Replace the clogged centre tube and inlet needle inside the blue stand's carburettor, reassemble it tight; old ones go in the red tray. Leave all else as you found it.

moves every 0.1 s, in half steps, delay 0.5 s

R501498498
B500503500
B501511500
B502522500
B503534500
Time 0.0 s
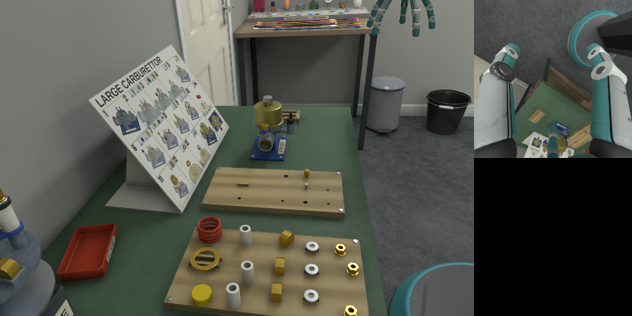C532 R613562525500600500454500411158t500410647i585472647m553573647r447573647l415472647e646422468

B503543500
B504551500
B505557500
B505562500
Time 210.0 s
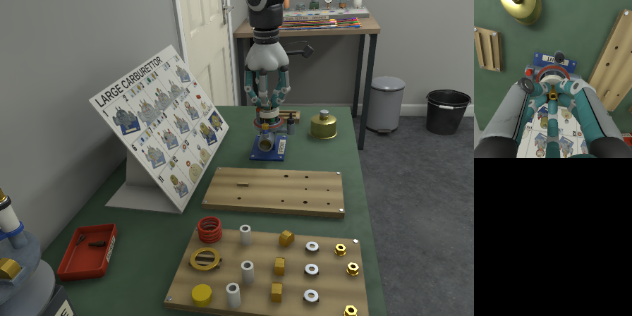C532 R513590464500600500427500431022t500481646i518494647m511515647r489515647l482494646e579480401

hold
R501500498500502500500t500501501i498500500m499498500r502498500l501500501
R501500498500504500500t500504501i495501500m497495500r504495500l504501501
R503500499500506500500t500505500m497495500l505501500
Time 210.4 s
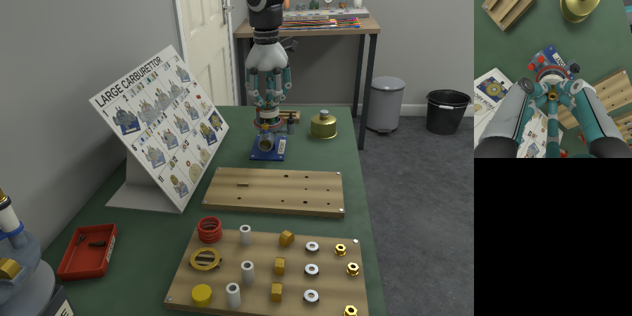C532 R513590464500600500483500401022t500481646i518494647m511515647r489515647l482494646e579480401

R503500499500508500500t500506499i495502499m496495499r504495499l506502499
R503498499500514500500t500506499i495502499m496495499r501498499l506502499
R503498499500524500500t500501500i495502500m499499500r501499499l501500500
R503498499500542500500t500504497i494502496m495494495r505493495l507502495
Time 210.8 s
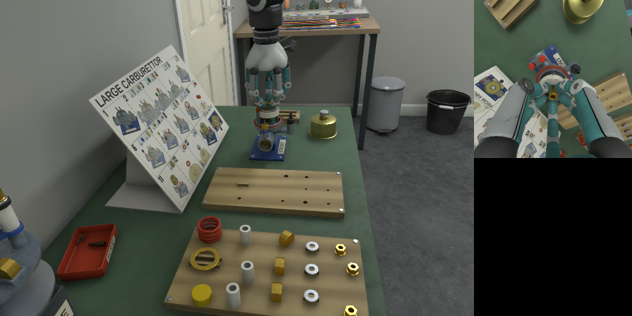C532 R513590464500600500484500401021t500481647i518494647m511515647r489515647l482494647e579481401

R503500499500560500500t500509494i488504492m491488491r510487491l514505491
R501500498502576501500t500512493i485505489m489485488r512484488l517506489
R503498499502586501500t500512493i484505489m488485488r512483488l518506489
R503496499500592500500
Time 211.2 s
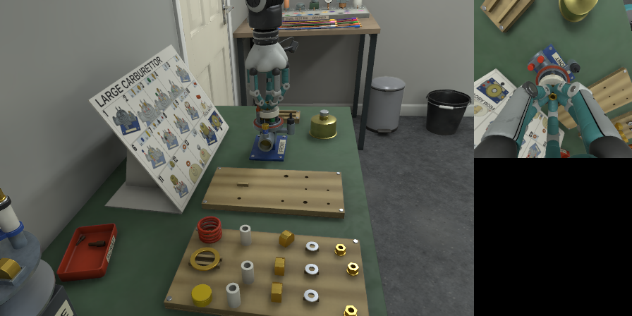C532 R513590464500600500477500403011t500486647i513496647m508511648r492511648l486495647e578481401

R502496501500592500500
R503498499500592500500l517507489
R503496499500592500500
R503496499500592500500
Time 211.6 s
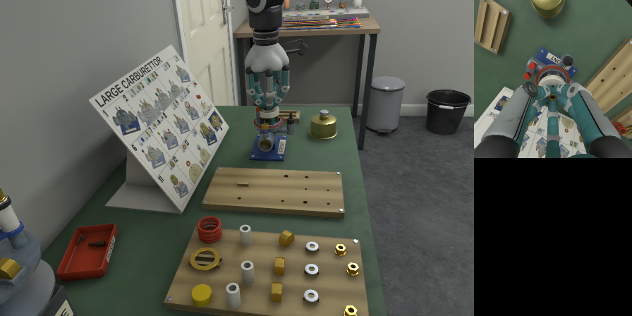C532 R513590464500600500438500421009t500487646i511496646m508509647r493510647l487496646e579480401

R503498499500594500500
R503496499500594500500m487487488r511484488
R503496499500592500500
R503498499500592500500
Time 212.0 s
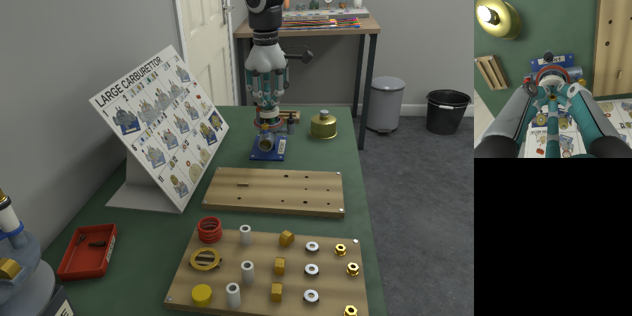C532 R513590464500600500402500479009t500488646i511496646m508509646r493510647l488495646e578481401

R504496500500586500500
R504496500500554500500
hold
hold
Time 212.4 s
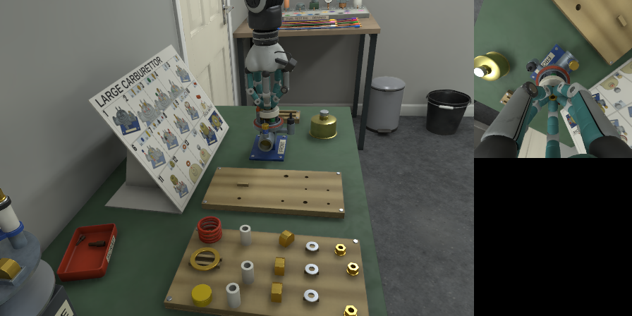C532 R512590464500600500412500548009t500488646i511496646m508509646r493510647l488496646e578481401

Ri484504490m486487489
R503496499500504500500t500513492i482504488m485486487r512482486l518507488
R503498499500522500500i481505488m484485487
R504498500500542500500i481505487m484485486r513481485l519508487
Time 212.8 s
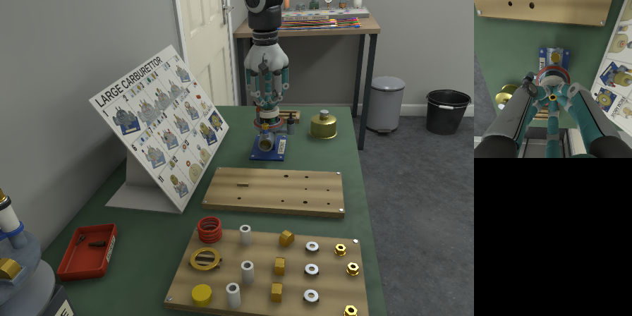C532 R512590464501600500453500588009t500488646i512496646m508509646r493510647l488496646e578481401

R504498500500558500500t500514492
R504498500500566500500
R504498500500570500500
R504498500500568500500
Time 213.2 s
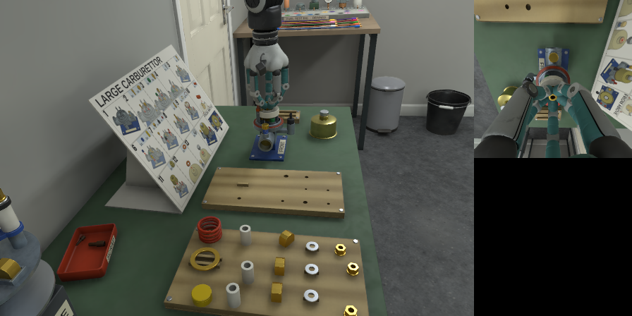C532 R512590464501600500458500591009t500488646i511496646m508509646r493510647l488496646e578481401

R503498499500542500500
hold
hold
R504498500500522500500
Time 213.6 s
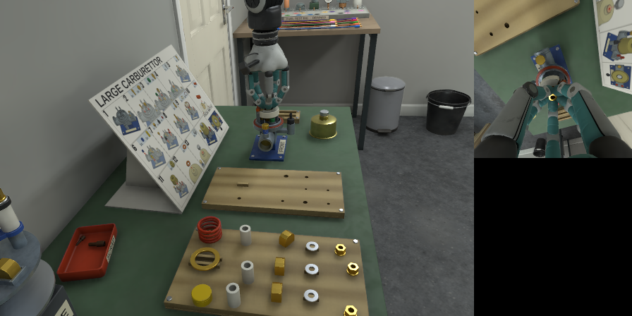C532 R512590464501600500501500600009t500488646i511496646m508509646r493510647l488496646e578481401

R504498500500546500500
R504498500500560500500
R504498500500568500500
R504496498500572500500
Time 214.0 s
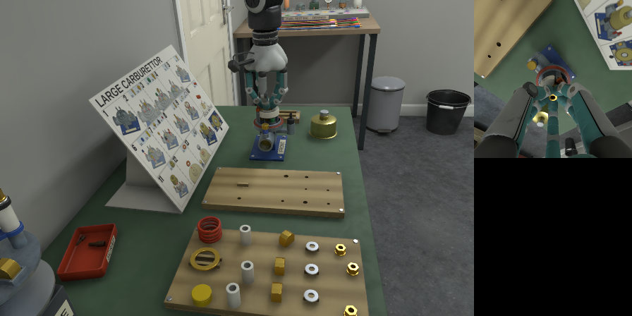C532 R512590464501600500527500596009t500488646i511496646m508509646r493510647l488496646e578481401

R504496498500568500500
R503498499502542501500t500514491m482486486r511480485
hold
R503496499500502500500i483508488m481487486r509479486l519504488
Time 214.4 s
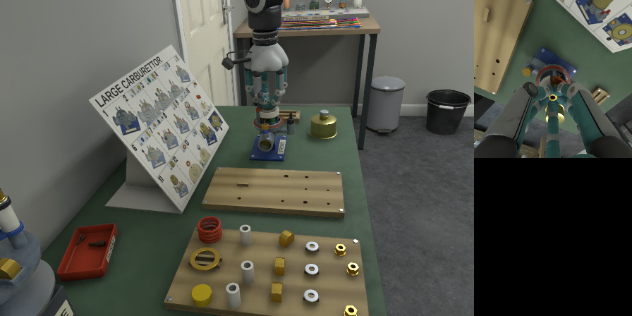C532 R512590464501600500559500581009t500488646i511496646m508509646r493510647l488496646e578481401

hold
hold
R504494498500498500500t500511494i487507491m485490490r507484490l515503491
R504492498500496500500t500504498i495502497m495496497r502494497l505501497
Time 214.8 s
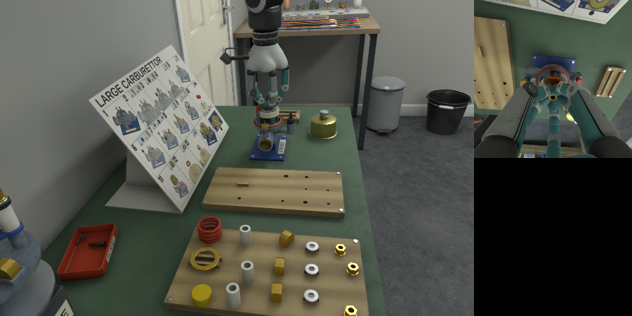C532 R512590464500600500585500553009t500488646i510494646m509508646r495511647l488498646e578481401

R503492499500496500500t500499500i500499500m500500499r499500500l499500500
R503494499500494500500m500500499
R503494499500486500500t500500499i500500499m500501499r500501499
R503496499499474502500t500500499i500500499r500501499l499500499
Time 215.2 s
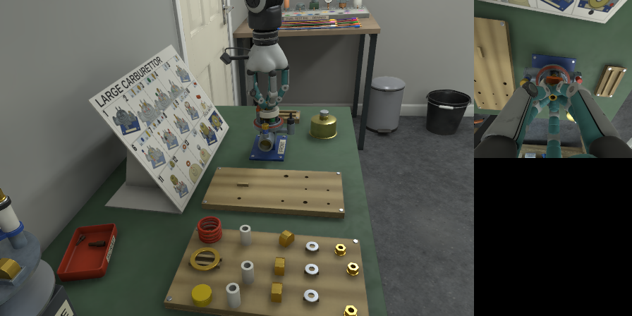C532 R512590464500600500585500553009t500487646i511494646m509509646r495511647l488497646e578481401

R503496499499458502500t500498499i502500499m501502500r498503500l497499500
R503498499500444500500t500496500i503499499m502503500l496499500
R501498498500438500500t500497500m501503500l497499500
R501498498500442500500t500499500m501502500r499501500l499500500
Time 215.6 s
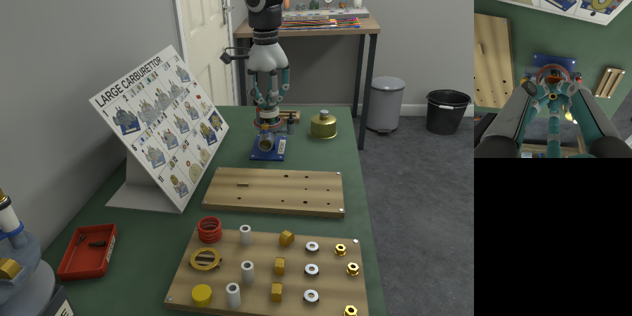C532 R513590464501600500582500557013t500485647i513493647m511510647r494512647l486497646e578481401

R502498501500464500500i501501501m500502500r498501500l500499500
Ri501501501r497501500l500499500
Ri501501501
R501498498m499501500r498500500
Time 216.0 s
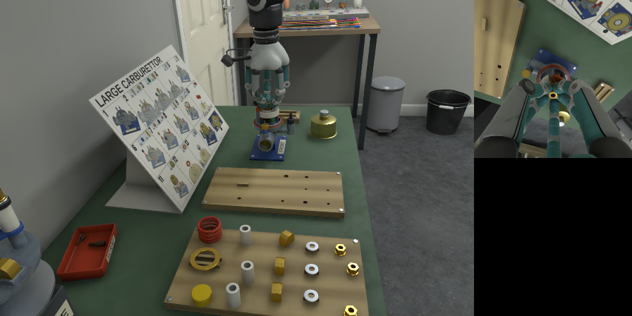C532 R513590464500600500558500582018t500482646i515493646m512512646r492515647l483496646e579480401

Rt500499500i501501500
hold
R503500499t500503500i497502500m498498500r502497500l502500500
R503502499i496502500m497497500r503496499l504501500
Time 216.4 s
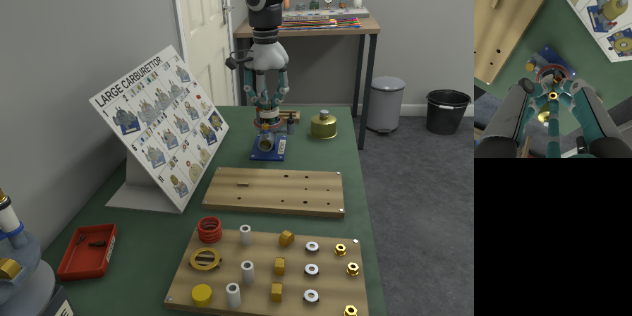C532 R513590464500600500539500592021t500482646i517493646m512514646r490516647l483495646e578481401

Rt500504500i496502500m497496500r503496499
Rt500504500i495501500m497496500r503496500l504501500
R503500499502502501500t500504500i499500500m497496500r502497500l504501500
Rt500501500m500500499r499500500l504501500
Rt500504498i492503496m496494496r504494496l506502497
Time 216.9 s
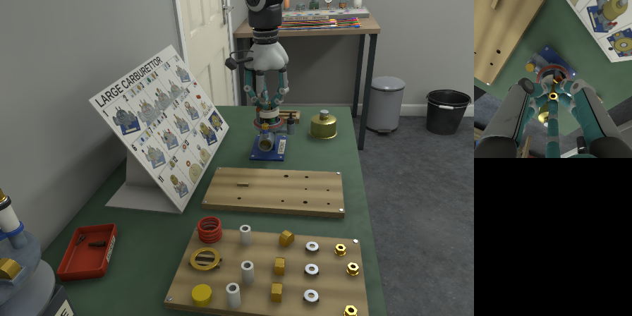C532 R513590464500600500539500592019t500483646i517495647m510514646r490514647l483495646e578481401

Rt500513492i479507487m488483487r512484488l518506488
Rt500517489i475508483m485479483r515480484l522507483
R503498499500502500500m486481484
Rr514482485
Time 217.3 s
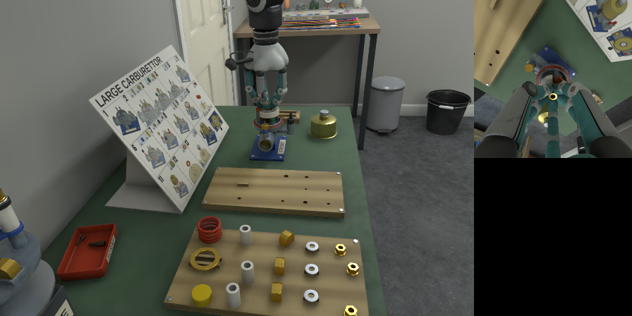C532 R513590464500600500540500592012t500486647i514495647m508511647r492511647l487496647e578481401

Ri478509484r514483485l521505485
R503498499500506500500i478510484
R503498499500518500500
R503498499500530500500
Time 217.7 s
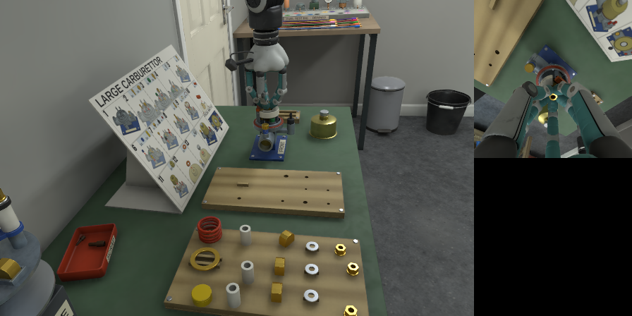C532 R513590464500600500540500592008t500488646i512495646m507510646r493509646l489497646e578481401

R503498499500542500500
R503498499500548500500
R503498499500544500500t500517489i475513481m482481482r514480483l524502483
R502498501500540500500t500519487i472514477m479479478r514477480l527501480
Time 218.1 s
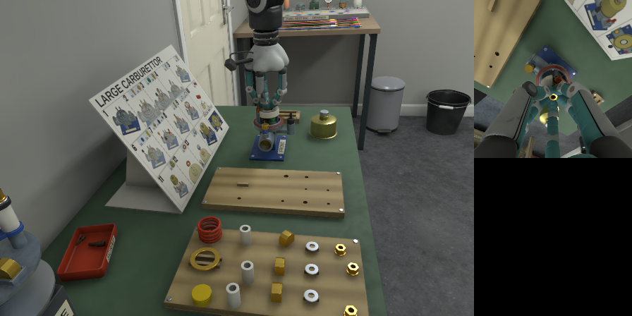C532 R513590464500600500544500590008t500488646i512495646m507510646r493509646l489497645e578481401

R502498501500540500500t500521485i470515474m476478475r514474477l530501477
R502498501500530500500i470516474r513474478l530500477
R502496501500514500500m474480475r512474478l530499478
Ri471517474m472481475r510473478l530498478
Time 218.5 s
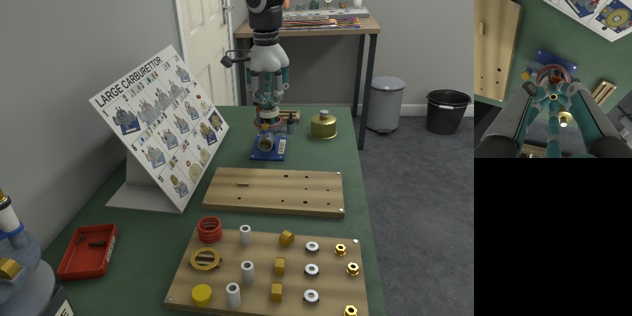C532 R513590464500600500569500572008t500488645i512494646m510508646r495511645l489500645e578481401

hold
Rt501521485i471518474m471482475r509472478
Rt500511494i484509489m486488489r506486491l516501491
Rt500501500i499500500m500499500r501500500l500501500
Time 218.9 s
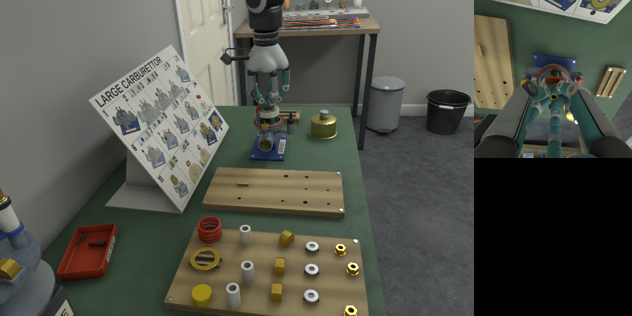C532 R513591463500600500585500553009t500488645i511493646m512506645r498511645l489500645e578481401

Rt500499500i501500500m500501500r500501500
Rl500500499
Rt500500499i500501499m499501499r499500499l500499499
Rt500500499i501501499m500501499l500499499
Rt500496499i505500499m502504499r496503499l496498499
Rt500490499i510499499m503510500r492507500l490495500
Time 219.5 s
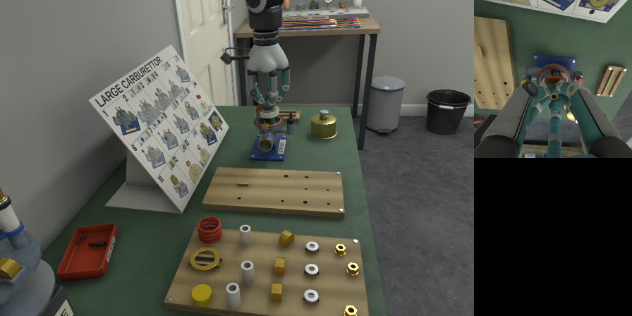C532 R513590463500600500585500553011t500487646i513492647m513507646r498513645l488498646e578481401

Rt500486500i512498500m504512501r489509501l486493500
Rt500487501i512498501m504513501r489510502l487494501
Rt500489501i512497501m505512501r490509501l488496501
Rt500490501i513497501m506511501r492509501l489496502
Rt500489501i516496501m507510501r492509501l489496501
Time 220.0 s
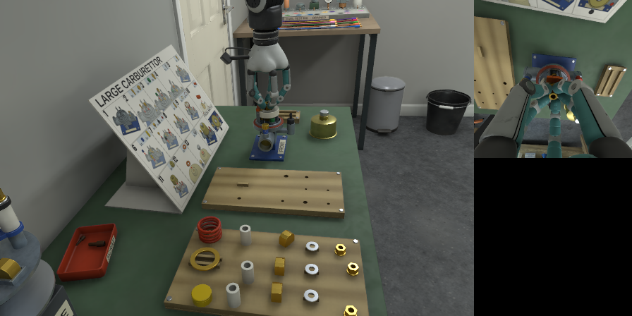C532 R513590464500600500585500553017t500483645i516492646m514510645r495514644l485497645e578481401

Rt500489500i519495500m507510500r492510500l489496500
Rt500489500i515495500m507510500r493510500l489496500
Ri507497500m505508500r494508500l491497500
Ri501499500
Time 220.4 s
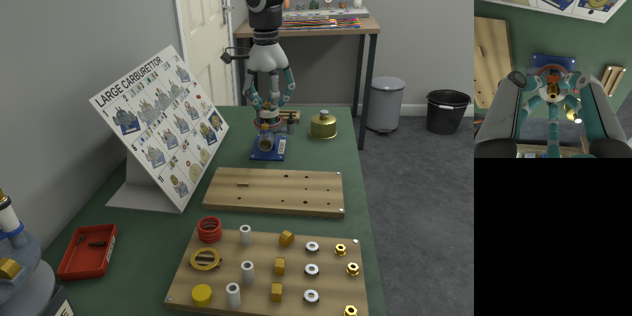C532 R513590464500600500585500553048t500467646i529490646m519525646r482525646l470490646e578481401

hold
R503494499
R503484499
R506474501500494500500
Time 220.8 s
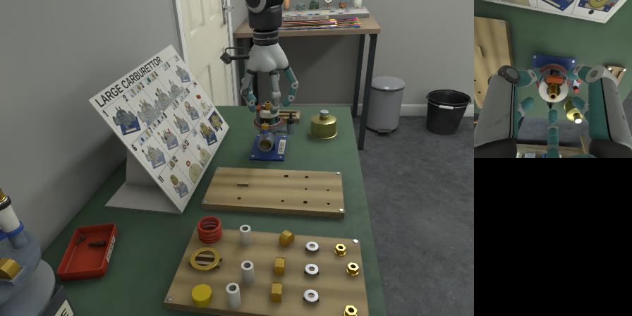C532 R513590464500600500585500553076t500453647i548485646m527537647r473537646l457486646e578481401

R511468504500480500500
R524472510499464502500
R539486516499454502500
R552500522500450500500
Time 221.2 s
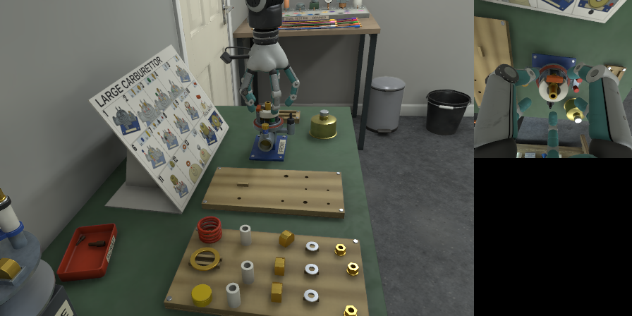C532 R513590464500600500585500553083t500451647i548484646m529540647r471540647l453485646e578481401

R562512525500446500500
R567520528500442500500
R569526529500440500500
R570532531500438500500
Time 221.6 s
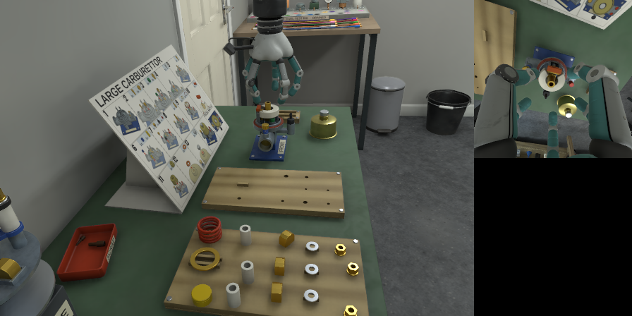C532 R516584465500600500573500568083t500451647i548484646m529540647r471540647l453485646e581478400

R570538531501438498500
R565540527501440498500
R560542524500442500500
R553542520500444500500
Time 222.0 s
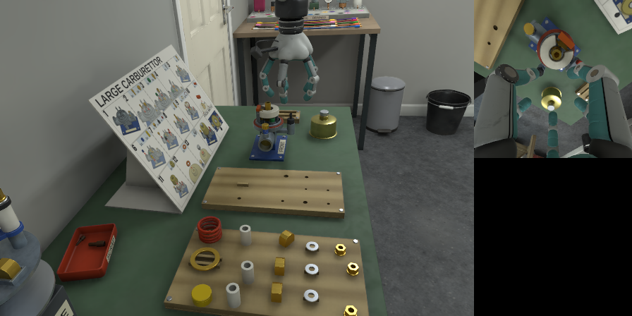C532 R530587471500600500538500592083t500451647i548484646m529540647r471540647l453485646e587476402

R544540517502448501500
R530534513502458501500
R516526505500468500500
R507516500501480498500
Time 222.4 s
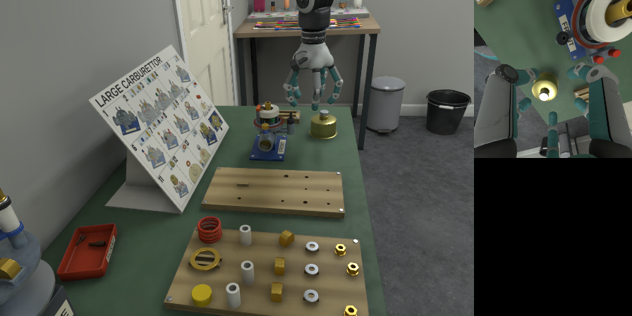C532 R544596478500600500493500600083t500451647i548484646m529540647r471540647l453485646e591477407

R503504499501492498500
R501498498500498500500
R501498498
hold
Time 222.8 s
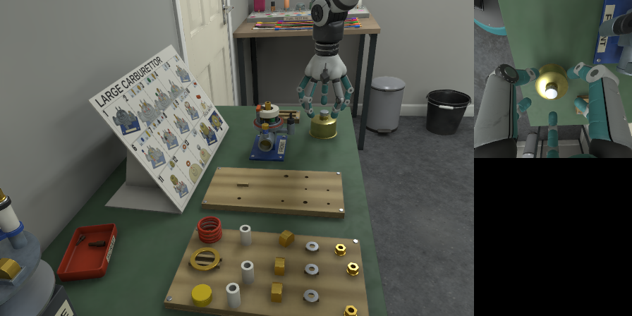C532 R552605482500600500458500591083t500451647i548484646m529540647r471540647l453485646e593479411

hold
hold
R499498497
hold
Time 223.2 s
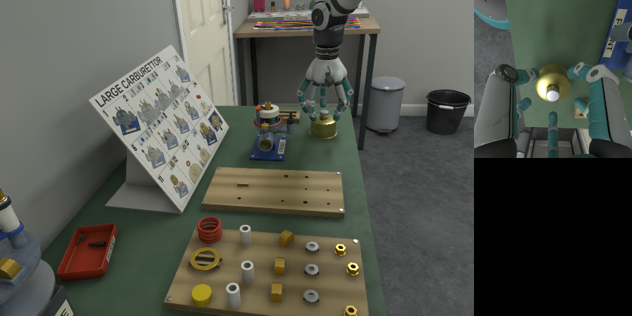C532 R553606482500600500452500588083t500451647i548484646m529540647r471540647l453485646e593481412

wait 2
R503506499
R503518499
R502532501
R502540501
R503534499
R501522498
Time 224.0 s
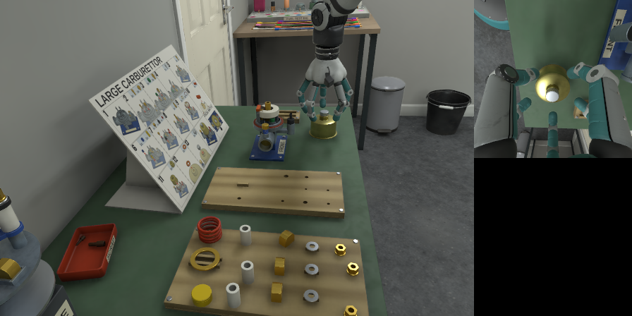C532 R553606482500600500453500588083t500451647i548484646m529540647r471540647l453485646e593481412

R501508498
R501502498
hold
hold
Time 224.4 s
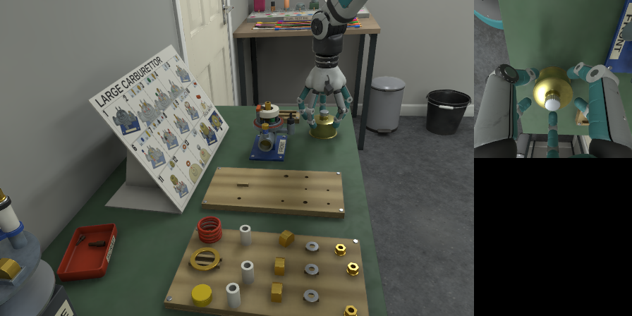C532 R553613482500600500453500588083t500451647i548484646m529540647r471540647l453485646e591484415

Rt500502500i499501500m499498500r501499500l501501500
Rt500505500i496502500m497496500r503496500l504502500
Rt500505500i495502500m497496500
Rt500505500m497496500r503496500l505501500
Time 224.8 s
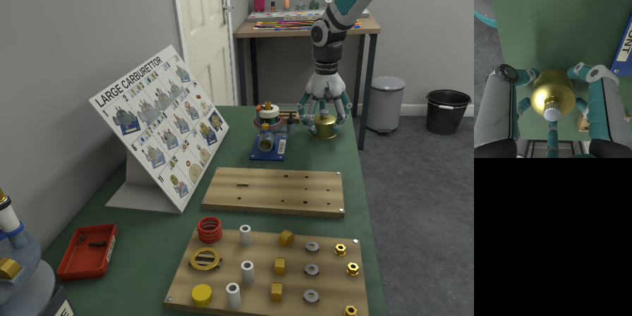C532 R553616482500600500453500588083t500451647i548484646m529540647r471540647l453485646e591485416

Rt500505500i495501500m497496500r503496500l505501500
Rt500505500i495501500m497496500r503496500
Rt500500499i495501500m500499500r503496500l504502500
Rt500499500i499500500r500500499l499500500
Rt500507498i493502498m494492497r505494498l507502498
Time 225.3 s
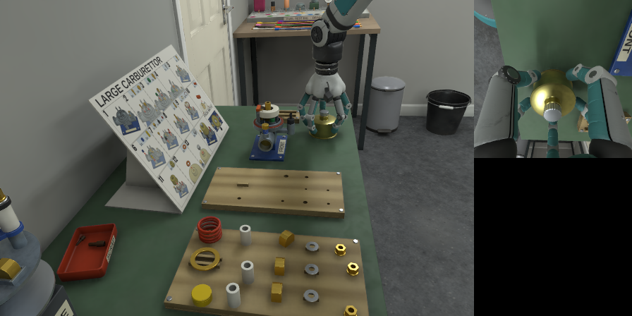C532 R553616482500600500453500588074t500456647i544486646m527537647r473537647l456486646e591485416

Rt500513497i486505496m489486495r509487496l515505496
Rt500517495i480507493m486481492r513482493l521507493
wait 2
R501496498
R501494498
R501490498
R501488498500498500500
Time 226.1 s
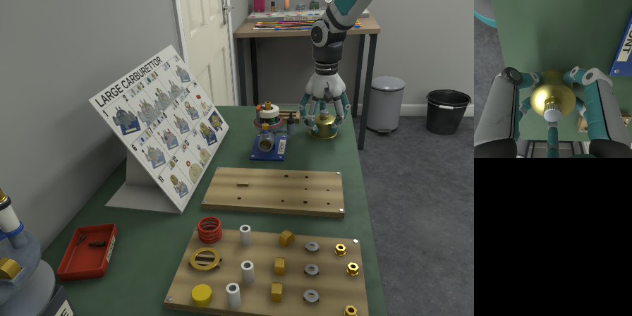C532 R553617482500600500453500588067t500459646i539487646m525534647r475534646l461487646e591486416

R501482498500490500500
R500472500500480500500
R497454498500462500500
R491438495500444500500
R485430491500434500500
R478430487500428500500
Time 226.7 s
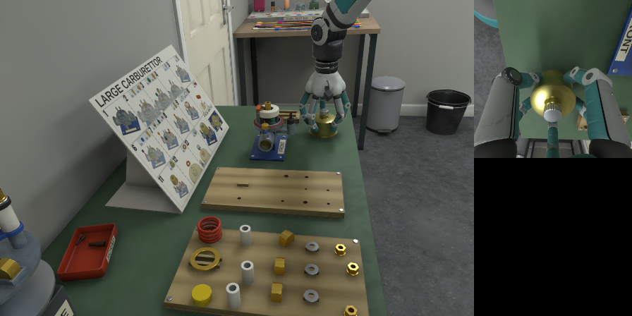C532 R553615482500600500452500588067t500459646i539487646m525534647r475534646l461487646e591485416

R470432484500426500500
R464436483500426500500
R460442481500426500500
R457448479500426500500
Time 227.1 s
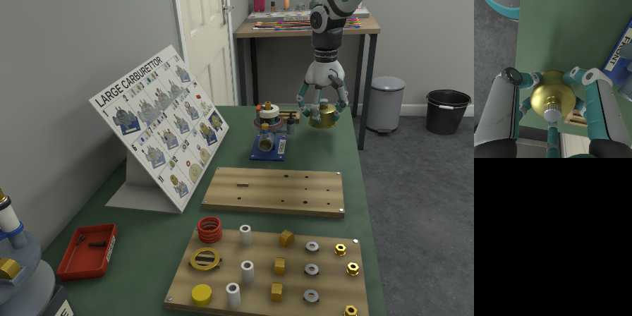C532 R552606482500600500429500571067t500459646i539487646m525534647r475534646l461487646e592481412

R452454476500426500500
R447460475499428502500
R447466475499428502500
R447470475500426500500r514483493
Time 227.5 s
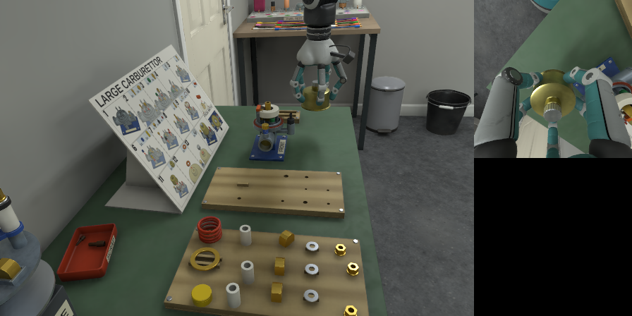C532 R545592479500600500403500523067t500459646i539487646m525534647r475534646l461487646e593475406

R446476473500426500500
R446484473500426500500
R449492476500426500500
R452498478500426500500
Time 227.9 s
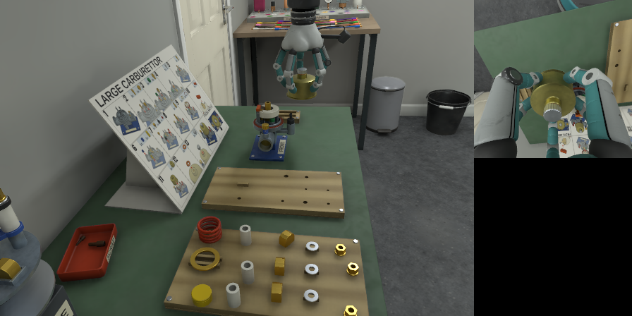C532 R534582474500600500406500467067t500459646i539487646m525534647r475534646l461487646e590473401

R462508482499428502500
R473520486499432502500
R486526492500456500500
R498526496500482500500
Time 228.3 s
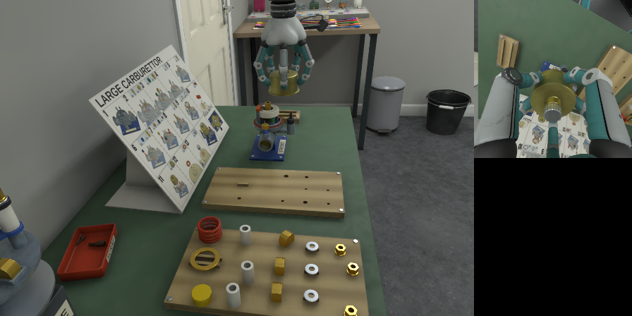C532 R522577468500600500438500421067t500459646i539487646m525534647r476534646l461487646e586474399

R503514499m486483493l518507494
hold
R503498499
hold
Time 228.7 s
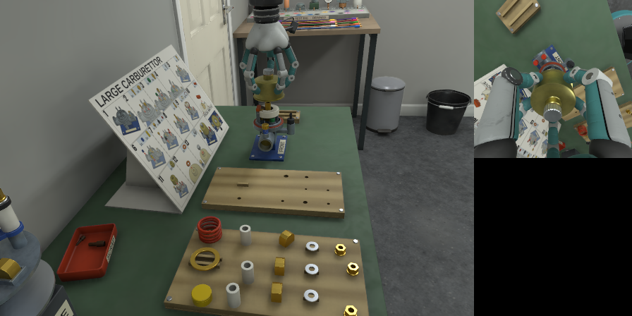C532 R513579464500600500489500401067t500459646i539487646m525534647r476534646l461487646e581477399

hold
hold
hold
R503500502502498501500
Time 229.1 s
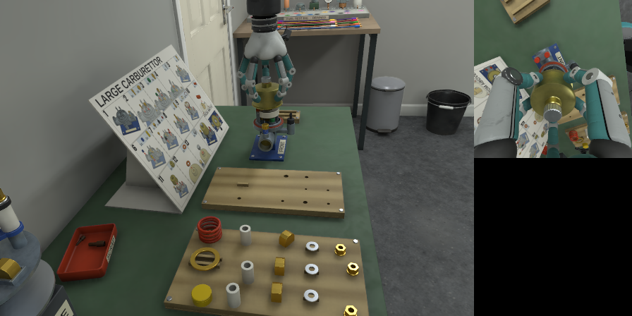C532 R512583464500600500497500400067t500459646i539487646m525534647r476534646l461488646e580479400

R503510502
R504522500
R503534499
R503540499
R503532499
R503518499
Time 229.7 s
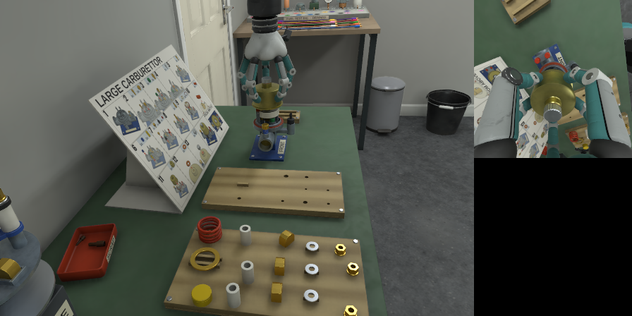C532 R512584464500600500498500400067t500459646i539487646m525534647r476534646l461488646e580479400

R503508499
R502504497
R500500496
R501498494
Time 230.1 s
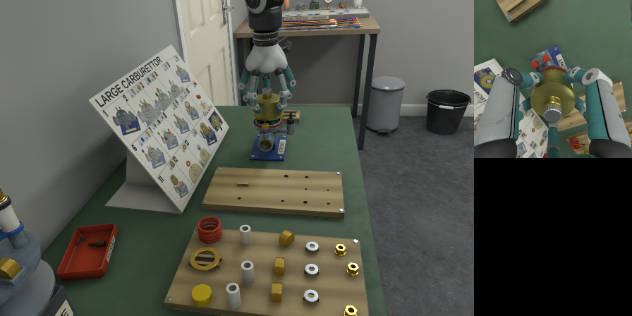C532 R513592464500600500498500400067t500459646i539487646m525534647r476534646l461488646e578481401

R504498498
R506498501
R505498503
R502498504
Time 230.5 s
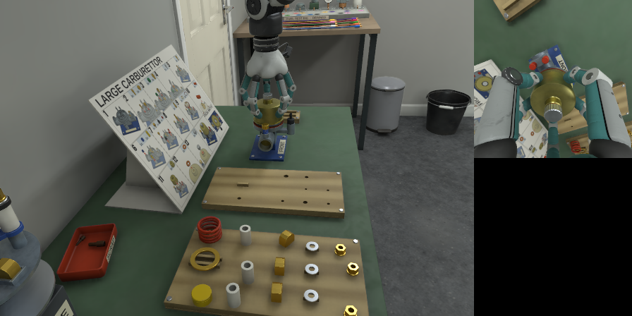C532 R513594464500600500498500400067t500459646i539487646m525534647r476534646l461488646e578482402

R501498503
R499498502
R499500497i482508494
R502502497
